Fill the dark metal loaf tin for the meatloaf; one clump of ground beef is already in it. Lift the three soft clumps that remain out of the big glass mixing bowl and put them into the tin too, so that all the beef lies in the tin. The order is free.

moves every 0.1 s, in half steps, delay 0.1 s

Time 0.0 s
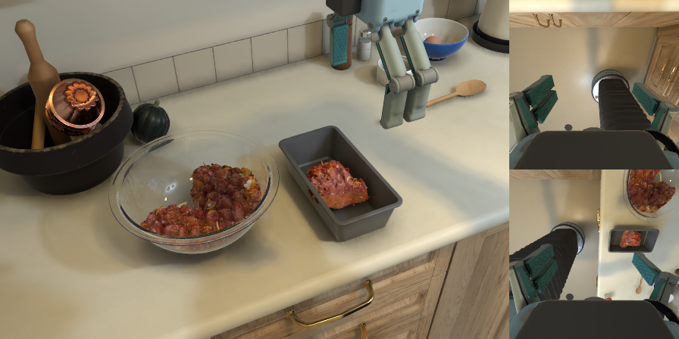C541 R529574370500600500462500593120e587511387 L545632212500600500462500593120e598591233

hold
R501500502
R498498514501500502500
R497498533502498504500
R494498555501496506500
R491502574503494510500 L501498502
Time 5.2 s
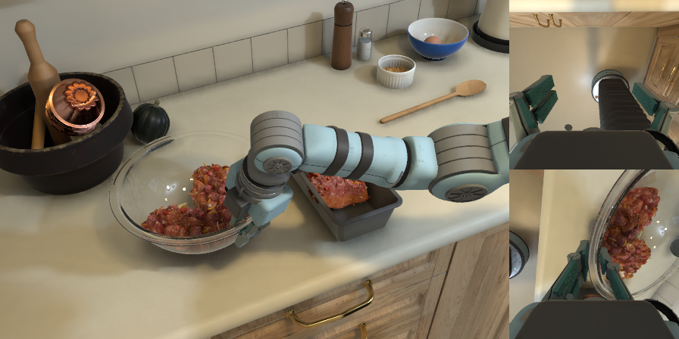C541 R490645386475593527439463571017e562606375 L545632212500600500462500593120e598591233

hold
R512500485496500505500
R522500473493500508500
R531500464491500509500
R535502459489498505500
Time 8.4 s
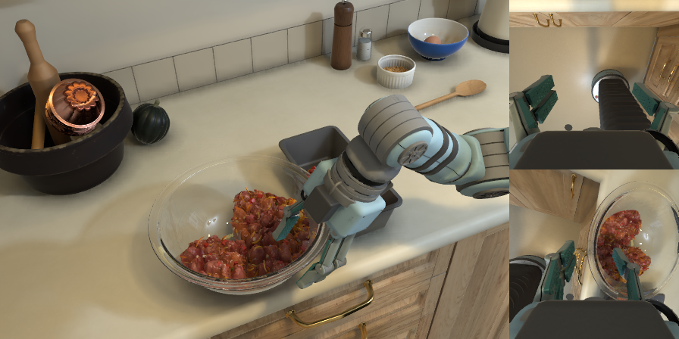C541 R510632363455589502450473582066e576618386 L545632212500600500462500593120e598591233

R430484538474524498523
R415496546479526498500
R414504546481528498523
R419516544484528499500
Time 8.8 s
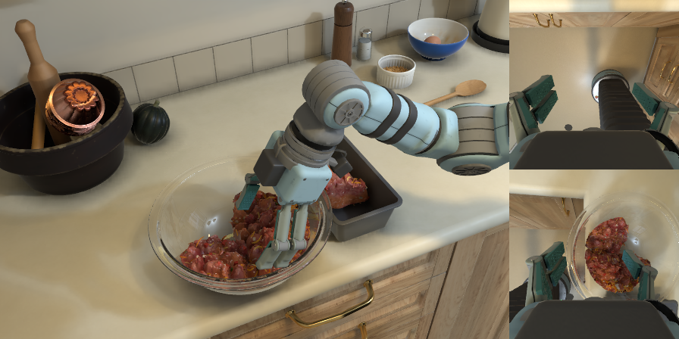C541 R494630371457590493464490593097e570609389 L545632212500600500462500593120e598591233

R424524541487528500514
R442520532490522503500
R460514523496516505500
R480506513
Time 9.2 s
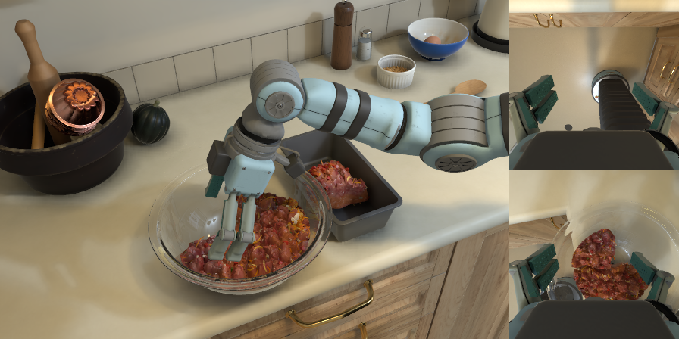C541 R480634378458590491480501598116e562601383 L544632212500600500462500593120e598591233

R494500505
hold
hold
R498518501498504501500
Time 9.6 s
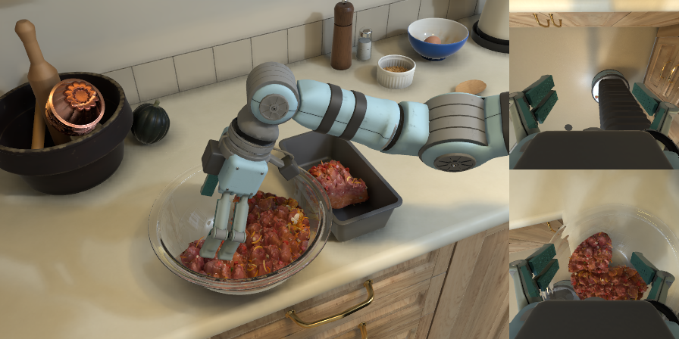C541 R479635379457590492482500598116e561600382 L545632212500600500462500593120e598591233

R497540504498510501500
R496560505498514501500
R496570506497516499500
R497566508498512501500
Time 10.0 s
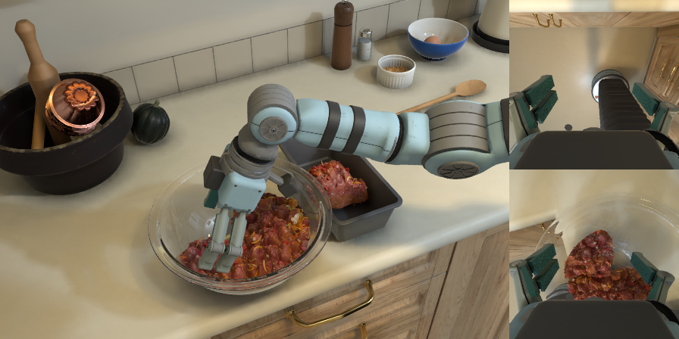C541 R478644380456590494490501599116e562602381 L545632212500600500462500593120e598591233

R499558512499508503500
R499548516
R499542521501502502500
R499534521
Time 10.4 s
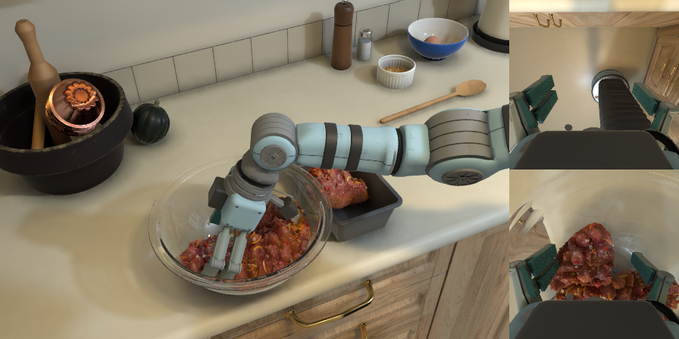C541 R478655383455589495495503600116e563605380 L545632212500600500462500593120e598591233

R498530521503502501500
R498528523
R498526523504500503500
R499526525
